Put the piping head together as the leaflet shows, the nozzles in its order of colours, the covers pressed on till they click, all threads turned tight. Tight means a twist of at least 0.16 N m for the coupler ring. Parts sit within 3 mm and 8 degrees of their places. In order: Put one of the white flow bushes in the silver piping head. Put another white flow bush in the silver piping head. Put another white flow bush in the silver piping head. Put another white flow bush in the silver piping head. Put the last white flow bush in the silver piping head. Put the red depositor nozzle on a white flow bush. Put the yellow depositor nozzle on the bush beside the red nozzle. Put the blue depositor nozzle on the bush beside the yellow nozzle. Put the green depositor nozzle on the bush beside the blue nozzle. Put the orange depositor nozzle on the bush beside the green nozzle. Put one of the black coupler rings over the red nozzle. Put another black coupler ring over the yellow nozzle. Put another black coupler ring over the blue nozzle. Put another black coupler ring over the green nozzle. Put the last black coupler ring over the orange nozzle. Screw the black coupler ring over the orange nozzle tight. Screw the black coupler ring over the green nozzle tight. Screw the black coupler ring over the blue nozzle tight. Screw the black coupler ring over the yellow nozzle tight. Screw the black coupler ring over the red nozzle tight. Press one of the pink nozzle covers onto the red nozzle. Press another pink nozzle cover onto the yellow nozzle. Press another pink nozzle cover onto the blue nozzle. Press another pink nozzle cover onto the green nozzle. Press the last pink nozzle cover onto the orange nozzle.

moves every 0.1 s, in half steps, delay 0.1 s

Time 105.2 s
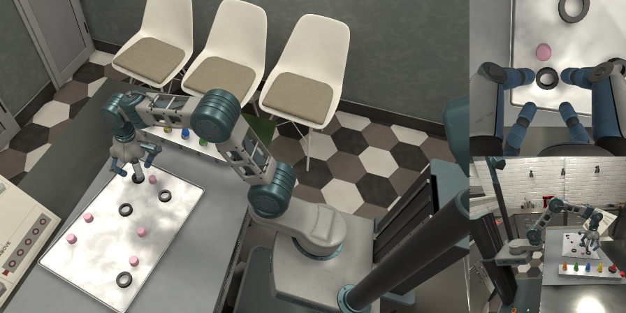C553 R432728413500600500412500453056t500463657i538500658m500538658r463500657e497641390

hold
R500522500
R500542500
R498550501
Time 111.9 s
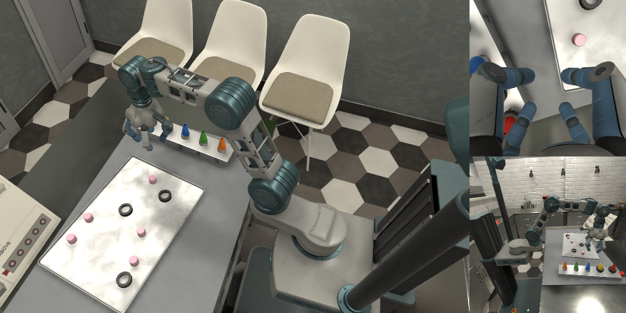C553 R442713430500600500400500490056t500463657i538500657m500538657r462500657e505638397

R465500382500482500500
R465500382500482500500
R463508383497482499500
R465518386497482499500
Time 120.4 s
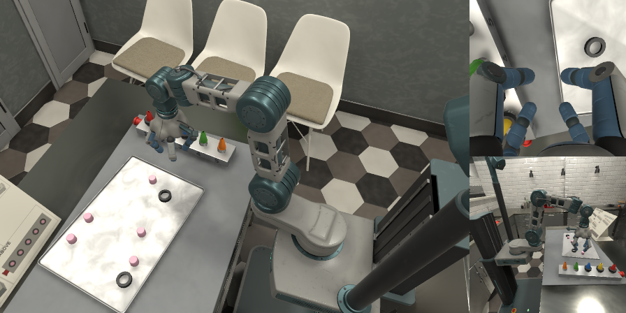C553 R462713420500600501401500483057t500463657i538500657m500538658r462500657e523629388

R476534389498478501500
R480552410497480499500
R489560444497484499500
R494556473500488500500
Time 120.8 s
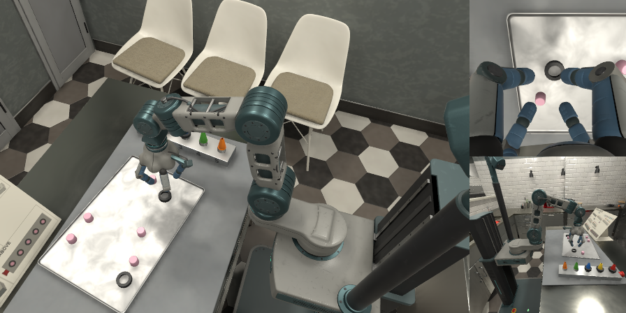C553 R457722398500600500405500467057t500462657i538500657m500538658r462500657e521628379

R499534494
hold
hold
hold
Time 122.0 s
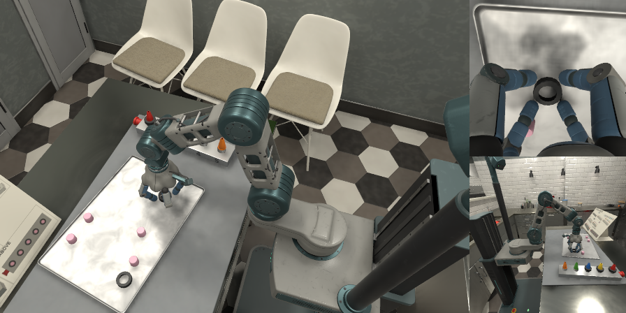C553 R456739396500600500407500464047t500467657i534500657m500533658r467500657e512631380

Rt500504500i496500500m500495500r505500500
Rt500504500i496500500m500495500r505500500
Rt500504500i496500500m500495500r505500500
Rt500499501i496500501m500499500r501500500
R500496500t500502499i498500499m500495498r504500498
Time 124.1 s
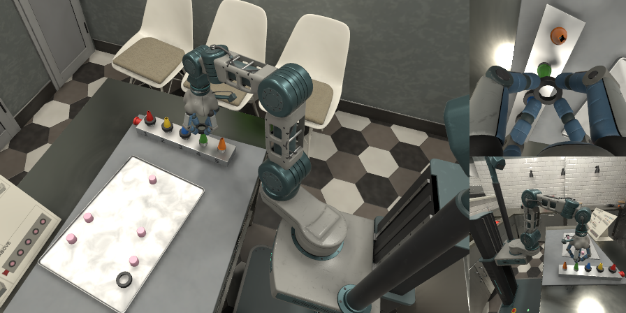C553 R484713448500600500428500430035t500473657i528500657m500526657r474500657e535628399

R503566501
R499556498
R499532498
hold
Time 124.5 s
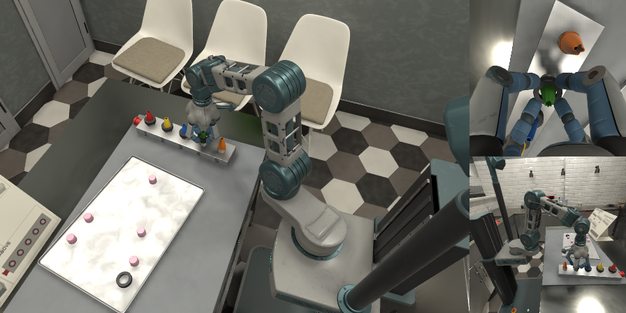C553 R485726448500600499430500429035t500473657i528500657m500527657r474500657e532629404

hold
hold
R500504500
R500508500
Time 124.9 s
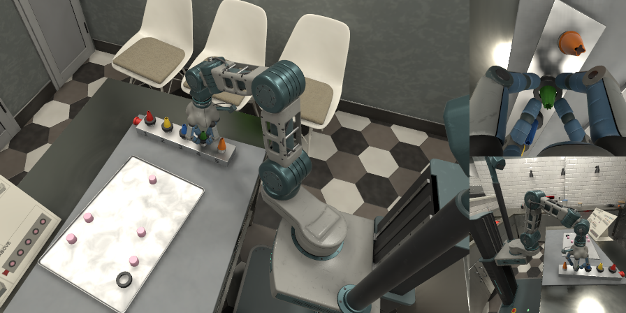C553 R485726448500600500430500429035t500473657i528500657m500527657r474500657e532629404

R500510500
R500510500
R500506500500508500500
R502502499500520500500
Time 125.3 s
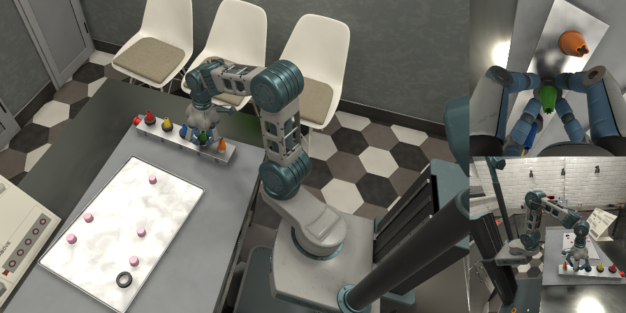C553 R485728448500600500429500429035t500473657i527500656m500526657r474500657e531630404

R503502501500542500500
R503502501500562500500
R503502501500572500500
R503502501499572498500
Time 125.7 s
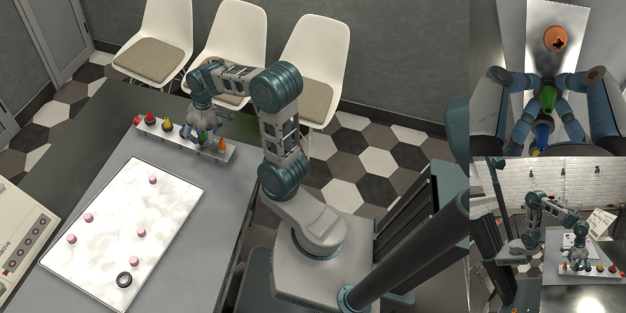C553 R485728448499600500409500458035t500473657i527500656m500527657r474500657e531630403

R502502499499566498500
R502502499500556500500
R503502501500534500500
hold
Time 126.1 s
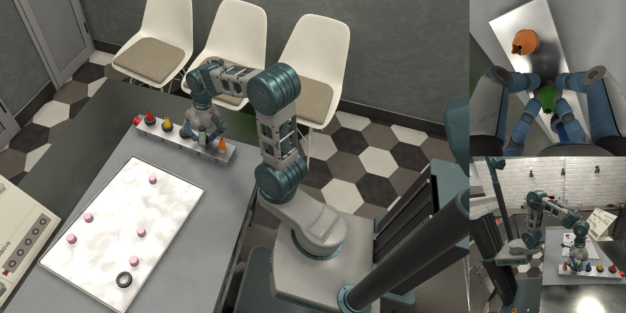C553 R485728448499600500400499502035t500473657i527500656m500527657r474500657e529630402

hold
R502500499t500505498i492500497m499490496r510500496
Rt500502500i497500499m500497499r503500499
R502498499t500499500i501500500m500501500r499500500
Rt500497500i503500500m500503500r497500500
R502492499t500495500i505500500m500505500r495500500
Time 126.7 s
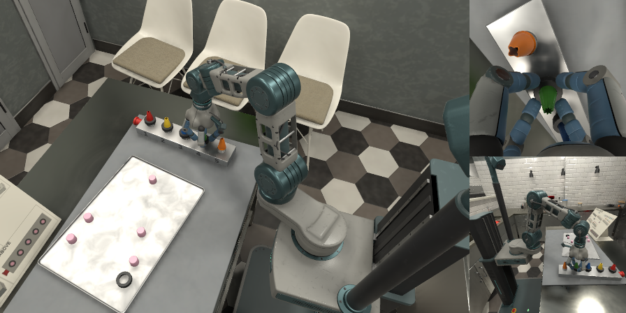C553 R485728448500600500400500504038t500472657i529500657m500529658r472500657e529630402

R502484499t500491500i509500500m500510499r490500499
R500462500t500493501i506500501r492500500
R496442498m500505499
R489442476i501500500m500501500
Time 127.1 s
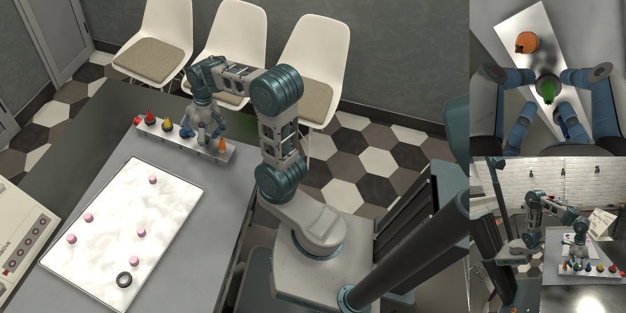C553 R485722448500600500400500504055t500463657i536500657m500537657r464500657e531629400

R478454450500498500500i501500500
R467472418499492498500
R457484393499488498500
R452492385500486500500
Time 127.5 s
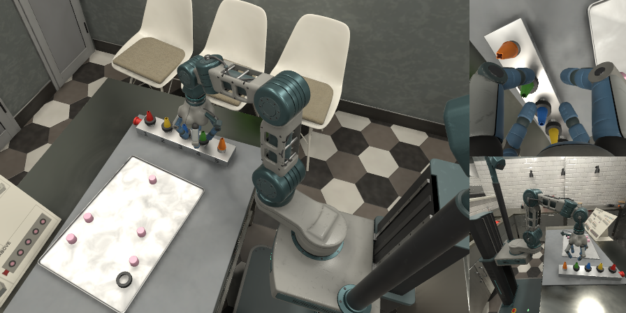C553 R480714435500600500400500500056t500463658i537500657m500538657r463500657e533627392

R453496382500484500500
R453500382499482498500
R451500383497480499500
R450500381498480501500
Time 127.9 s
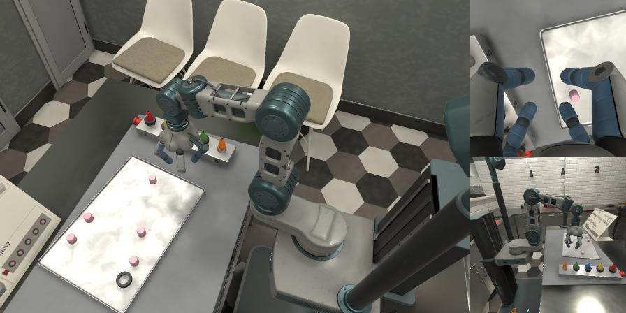C553 R469713409500600501401500488056t500463658i537500657m500538657r463500657e532627381

R451500383498480501500
R451500383500478500500
R451500383500478500500
R453500382498478501500
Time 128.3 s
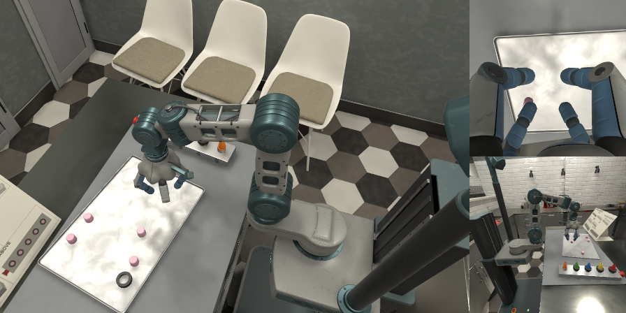C553 R459713383500600501404501472056t500463658i537500657m500538657r463500657e527627373

R453500382498478501500
R451500383498480501500
R451502383498480501500
R451508383498480501500
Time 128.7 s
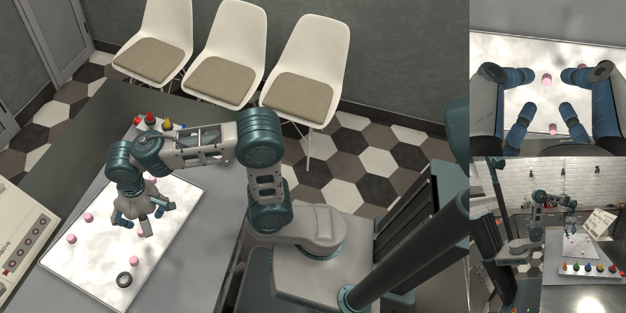C553 R448713357501600500410501457056t500463658i537500657m500538657r463500657e519628364

R453516386500482500500
R457536398501484502500
R466552416499486503500
R479558447498490501500
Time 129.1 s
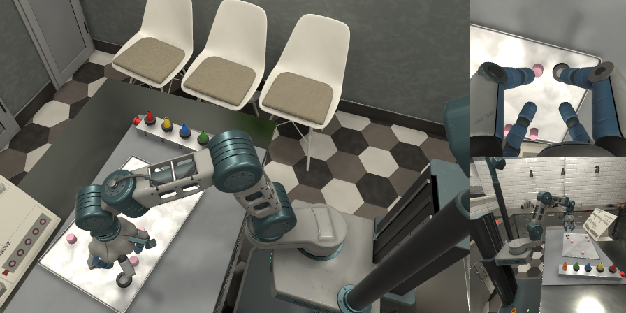C553 R439719333501600501416501446056t500463658i537500657m500538657r463500657e507633352

R490556478498494501500
R495534496
R498510501
R501500502
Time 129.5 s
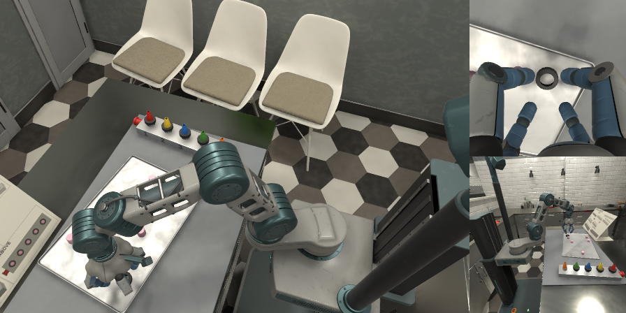C553 R436728328501600500418501442056t500463658i537500657m500538657r463500657e500636347

hold
R501504502
R501522502
R501540502
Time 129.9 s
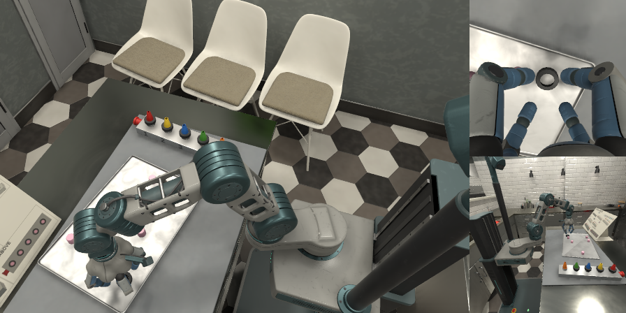C553 R437728328500600500418500443056t500463658i537500657m500538657r463500657e500636348

R498548501
R500544500t500506500i495500500m500496500r505500500
R501528502
R500512500t500506499m500496500
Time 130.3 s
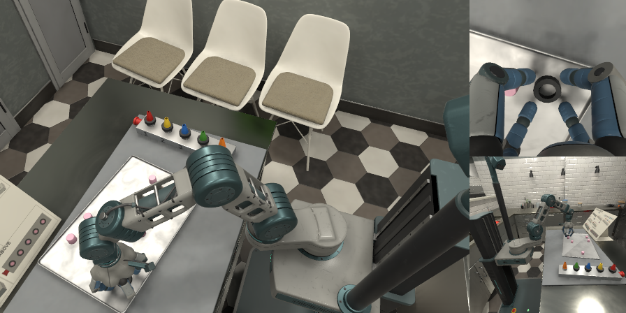C553 R437738329501600500418501443051t500466658i535500657m500536657r465500657e497638347

R500504500t500506499i495500500m500496500r505500500
Rt500505500i495500500m500496500r505500500
Rt500504500m500496500
Rt500504500i495500500m500496500r505500500
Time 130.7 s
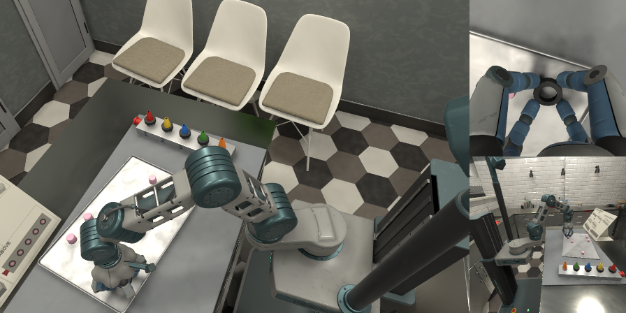C553 R436739328500600500418500443040t500472657i529500657m500531657r470500657e497639346

Rt500500501i495500500m500496500r505500500
Rt500501499i498500499m500498499r502500499
R500496500t500504498i494500497m500494497r507500497
R501474502t500508496i489500495m500489495r511500495
R502446503t500508496i487500494m500487495r513500494
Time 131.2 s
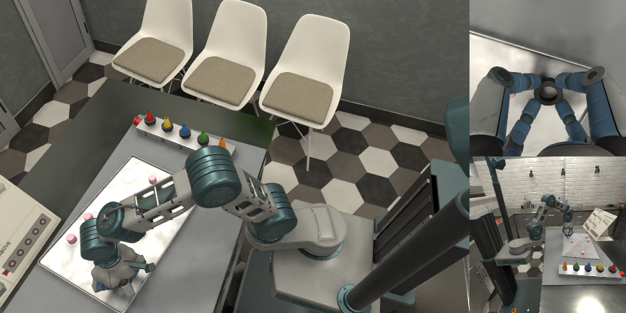C553 R437738329501600500418501443036t500474657i527500657m500529657r472500657e497639347

R507416512t500508497i488500495
R514398524500498500500r512500495
R526402545500492500500t500507498
R538420566500484500500
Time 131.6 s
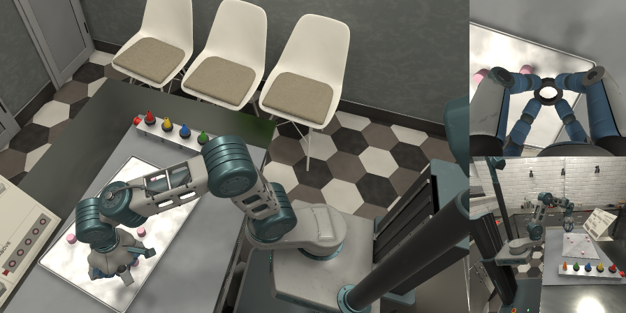C553 R438723331500600500418500442035t500475656i527500657m500529657r473500657e504634350

R550446587500478500500
R558466601501472497500
R561484606501470497500
R562496608501468497500
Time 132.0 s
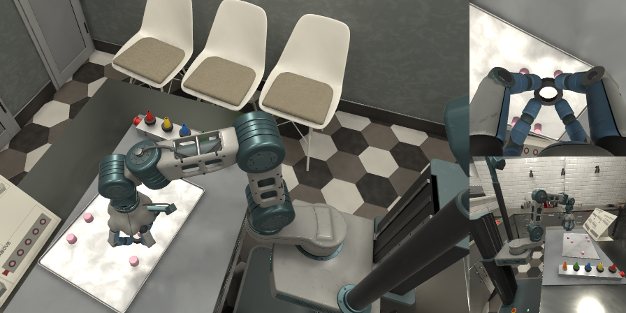C553 R450709351499600500430499428035t500475657i527500657m500528657r473500657e518628361

R564500608502466499500
R564500608502464499500
R563500609501464497500
R562500608501464497500
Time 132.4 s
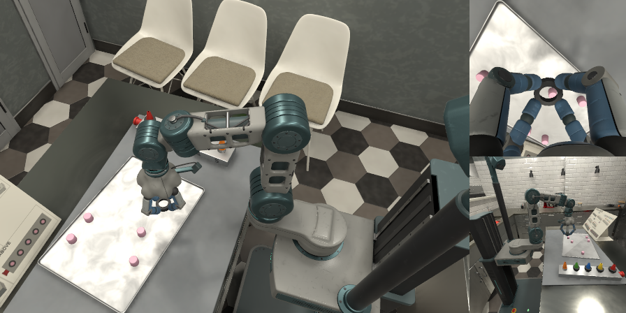C553 R462709372499600500448500414035t500475657i527500657m500528657r473500657e532627372

R562500608500464500500
R563498607500462500500
R562500608502462499500
R562500608502464499500
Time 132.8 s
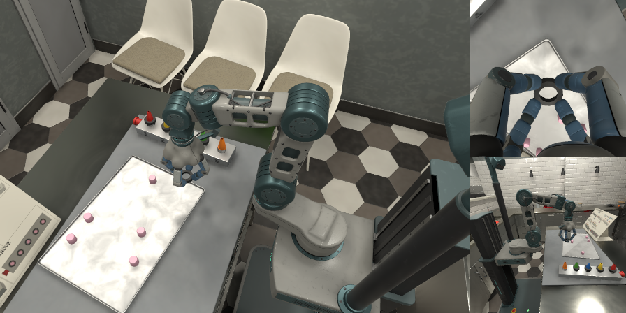C553 R477709399499600499478499402035t500475657i527500657m500528657r473500657e544627381

R562500608502464499500
R563500607502464499500
R562502608502466499500
R560506604502470499500
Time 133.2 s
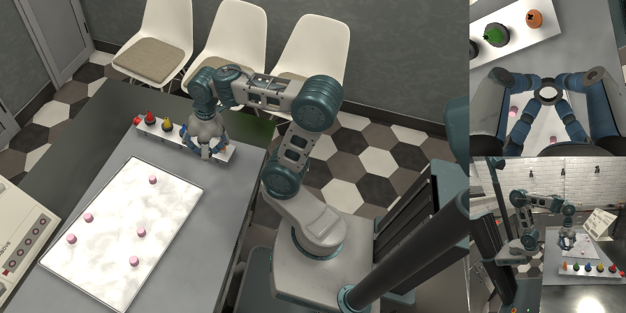C553 R491709422500600499505499400035t500475657i527500657m500528657r473500657e552627388

R553512592502472499500
R542522573500474500500
R524542542500478500500
R509562516503486501500
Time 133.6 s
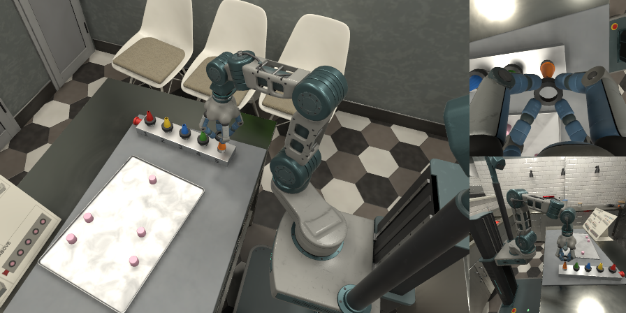C553 R501713441500600499525499403035t500475657i527500657m500528657r473500657e554627396

R501566502503492501500
R499558498
R499534498
R499510498
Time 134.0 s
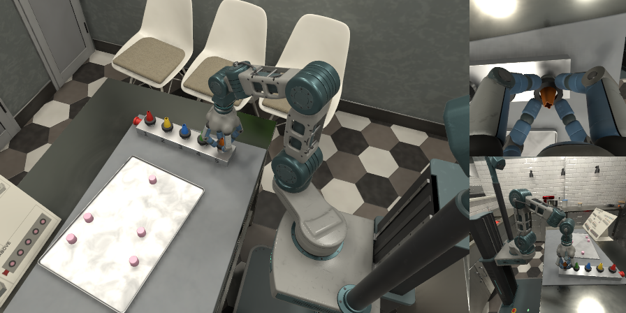C553 R502726441500600499530499405035t500475657i527500657m500528657r473500657e551627401

hold
hold
R500504500
R499508498
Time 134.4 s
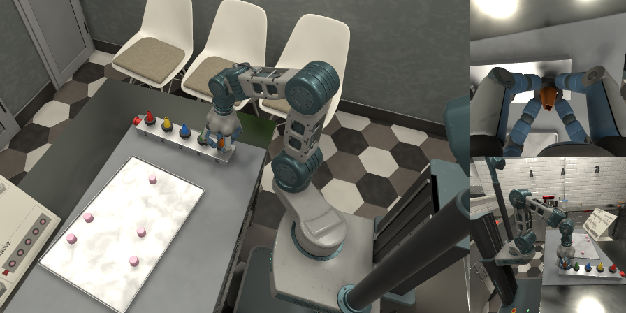C553 R502727441500600500530500405035t500475657i527500657m500528657r473500657e551627401

R500510500
R500510500
hold
Rt500508497m500490496
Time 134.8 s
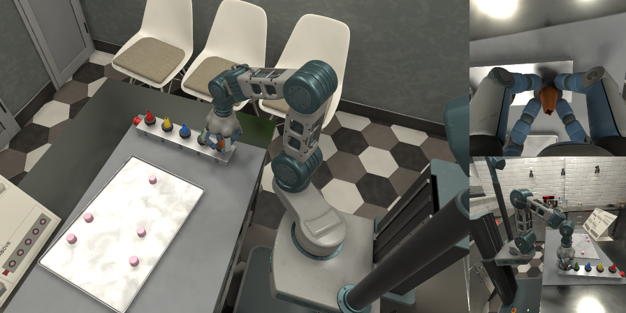C553 R501728441500600500530500405034t500475657i526500656m500528656r473500657e550627402

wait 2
R502504499500522500500
R502504499500546500500
R502504499500574500500
R502504499500598500500e481498483
